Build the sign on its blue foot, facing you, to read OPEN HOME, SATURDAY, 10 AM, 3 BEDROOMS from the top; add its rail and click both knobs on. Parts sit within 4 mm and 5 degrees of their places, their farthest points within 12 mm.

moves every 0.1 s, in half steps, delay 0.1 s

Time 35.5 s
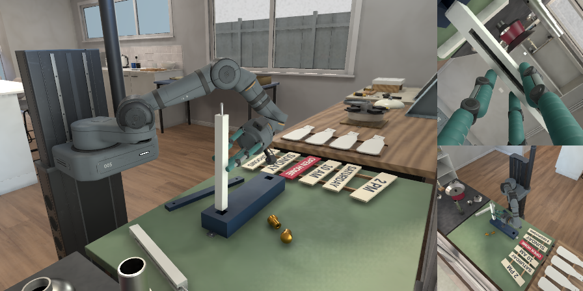C519 R503573435438522425578503437038e505516481

R512500502498498514500
R507500501499498510500
R503500500
R501500498500500503500
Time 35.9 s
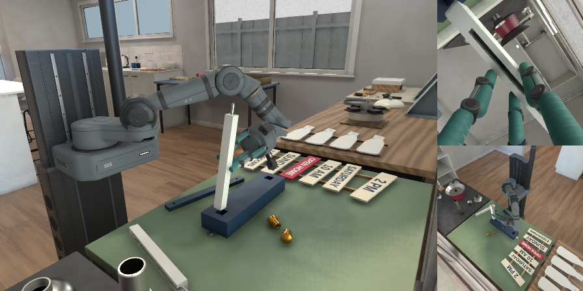C519 R505573436437515424578510438038e509522484

hold
hold
R500508503
R500516503497502500500
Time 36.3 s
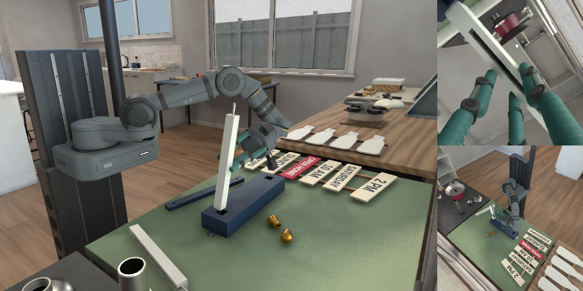C519 R505573435437514424577511438038e509522484

R502516501
R503512500
R513506500
R519502503501500498500
